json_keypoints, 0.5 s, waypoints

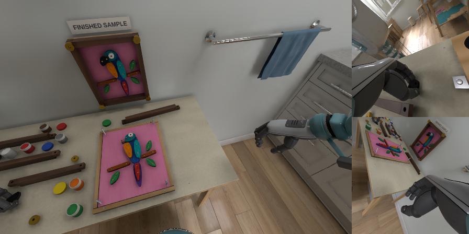R 400 -294 145, 0 0 -100, 65 76 0, 27, tips 15 26 125, 24 67 126, 6 68 125. L 274 553 14, 0 0 -100, 64 77 1, 25, tips 15 -27 124, 24 -66 125, 7 -67 125. Base. Head 0 49. Camera 164 0 555, 66 0 -75, 0 -100 0
{"right": {"points": [399.9, -294.3, 265.3, 385.0, -311.6, 145.2, 415.1, -276.0, 145.4], "thumb": [14.9, 25.8, 124.9], "index": [23.6, 67.3, 125.7], "middle": [6.5, 67.6, 124.9]}, "left": {"points": [273.2, 552.2, 134.5, 287.8, 570.0, 14.6, 259.4, 535.6, 14.3], "thumb": [15.4, -26.9, 124.3], "index": [24.0, -66.3, 124.8], "middle": [6.6, -66.6, 125.1]}, "base": [0.0, 0.0, 0.000], "head": [0.000, 0.849]}

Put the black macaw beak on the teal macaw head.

{"right": {"points": [400.4, -294.7, 265.2, 385.1, -312.4, 145.1, 415.9, -276.0, 145.3], "thumb": [15.0, 25.2, 124.9], "index": [23.6, 67.4, 125.7], "middle": [6.4, 67.6, 124.8]}, "left": {"points": [272.5, 552.6, 164.4, 282.1, 564.2, 44.4, 263.1, 541.1, 44.4], "thumb": [15.4, -30.8, 123.2], "index": [23.8, -65.0, 124.5], "middle": [6.5, -64.8, 124.9]}, "base": [-0.1, -0.4, -0.001], "head": [-0.015, 0.851]}
